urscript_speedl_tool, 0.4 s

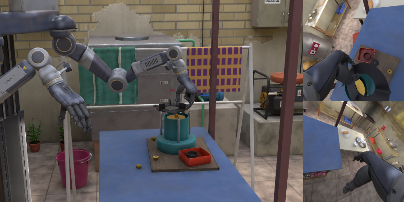R -253 403 1226, 0 100 0, 88 0 -48, 96, tips 15 -12 123, 21 106 124, 4 106 125, -13 107 122, -28 104 102. L 140 478 1728, -26 96 12, -86 -29 43, 18, tips 16 -24 125, 15 -69 125, 7 -45 63, -10 -43 56, -22 -42 50. Base. Camera 735, 0 26 97, 100 1 0

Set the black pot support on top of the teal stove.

speedl(in_tool([0.001, 0.000, 0.000, 0.00, 0.00, 0.00]), a=5) # right
rq_move(0) # right
set_thumb([0.000, 0.000, 0.000]) # right
set_index([0.000, 0.000, 0.000]) # right
set_middle([0.000, 0.000, 0.000]) # right
set_ring([0.000, 0.000, 0.000]) # right
set_little([0.000, 0.000, 0.000]) # right
speedl(in_tool([-0.151, 0.014, 0.003, 0.01, 0.01, -0.02]), a=5) # left
rq_move(248) # left
set_thumb([0.000, 0.000, 0.000]) # left
set_index([0.000, 0.000, 0.000]) # left
set_middle([0.000, 0.000, 0.000]) # left
set_ring([0.000, 0.000, 0.000]) # left
set_little([0.000, 0.000, 0.000]) # left
set_base([0.000, 0.000, 0.000])
